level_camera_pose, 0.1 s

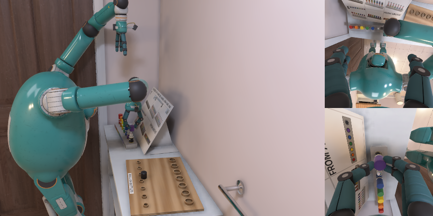R -149 593 1464, -6 100 -3, -94 -7 -34, 16, tips 0 -17 144, 12 17 146, -12 16 146. L -202 195 1502, 0 100 0, 33 0 -94, 126, tips 0 75 145, 12 -74 147, -12 -74 147. Base. Camera 723, 1 32 95, 100 -3 0
R463648616494600497406493466016t500500500i500500500m500500500 L449549625500600500533500406126t500500500i500500500m500500500 B500500500

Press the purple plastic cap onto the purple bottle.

R459649627494600498406493466002t500519492i500485494m500484495
